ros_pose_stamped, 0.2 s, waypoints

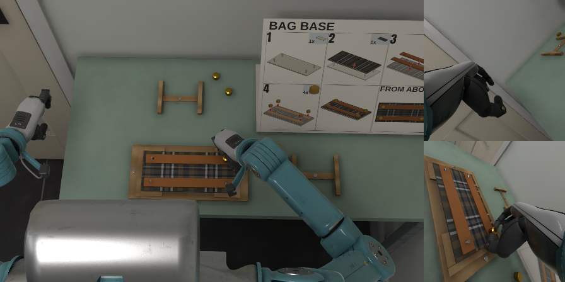R 446 -139 24, 0 0 -100, 81 58 0, 7, tips 18 31 106, 19 62 108, 6 44 64. L 504 274 119, 41 -7 -91, -89 16 -42, 19, tips 17 -23 106, 17 -70 108, 6 -43 74. Base. Camera -52 -124 1310, 39 2 -92, 3 -100 -1
right_pose: {position: {x: 0.4461, y: -0.1390, z: 0.0239}, orientation: {x: -0.457, y: -0.890, z: 0.000, w: 0.003}}
right_gripper: {position: 0.0069}
right_thumb: {thumb_x: 0.0182, thumb_y: 0.0312, thumb_z: 0.1065}
right_index: {index_x: 0.0185, index_y: 0.0618, index_z: 0.1083}
right_middle: {middle_x: 0.0064, middle_y: 0.0444, middle_z: 0.0642}
left_pose: {position: {x: 0.5037, y: 0.2739, z: 0.1187}, orientation: {x: -0.629, y: 0.747, z: -0.163, w: 0.139}}
left_gripper: {position: 0.0187}
left_thumb: {thumb_x: 0.0172, thumb_y: -0.0231, thumb_z: 0.1064}
left_index: {index_x: 0.0170, index_y: -0.0703, index_z: 0.1078}
left_middle: {middle_x: 0.0064, middle_y: -0.0433, middle_z: 0.0742}
base: {forward: 0.0000, left: 0.0000, turn_left: 0.000}

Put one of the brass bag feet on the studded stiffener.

right_pose: {position: {x: 0.4460, y: -0.1379, z: 0.0241}, orientation: {x: -0.462, y: -0.887, z: -0.004, w: -0.001}}
right_gripper: {position: 0.0049}
right_thumb: {thumb_x: 0.0064, thumb_y: 0.0326, thumb_z: 0.1065}
right_index: {index_x: 0.0296, index_y: 0.0598, index_z: 0.1084}
right_middle: {middle_x: 0.0064, middle_y: 0.0439, middle_z: 0.0678}
left_pose: {position: {x: 0.5047, y: 0.2737, z: 0.1191}, orientation: {x: -0.630, y: 0.746, z: -0.166, w: 0.137}}
left_gripper: {position: 0.0188}
left_thumb: {thumb_x: 0.0168, thumb_y: -0.0230, thumb_z: 0.1068}
left_index: {index_x: 0.0168, index_y: -0.0702, index_z: 0.1071}
left_middle: {middle_x: 0.0064, middle_y: -0.0434, middle_z: 0.0742}
base: {forward: -0.0003, left: -0.0005, turn_left: 0.000}
